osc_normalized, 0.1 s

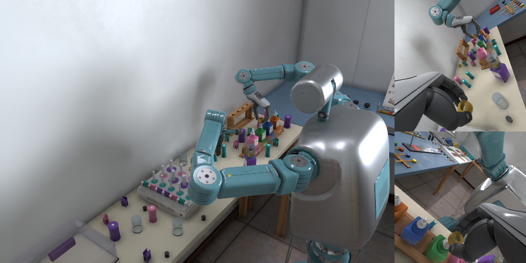R 477 -235 958, 0 0 -100, -100 4 0, 20, tips 14 29 124, 24 63 125, 6 63 125. L 461 154 992, 0 0 -100, -61 80 0, 19, tips 15 -29 124, 24 -63 125, 6 -62 125. Base. Camera -221 1149 1784, 53 -68 -50, -79 -61 -2

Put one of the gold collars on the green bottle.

[0.000, 0.001, -0.021, 0.000, 0.000, 0.000, 0.90, 0.000, 0.000, 0.000, 0.000, 0.000, 0.000, 0.000, 0.000, 0.000, 0.000, 0.000, 0.000, 0.000, 0.000, 0.000, 0.91, 0.000, 0.000, 0.000, 0.000, 0.000, 0.000, 0.000, 0.000, 0.000, 0.000, 0.000, 0.000]
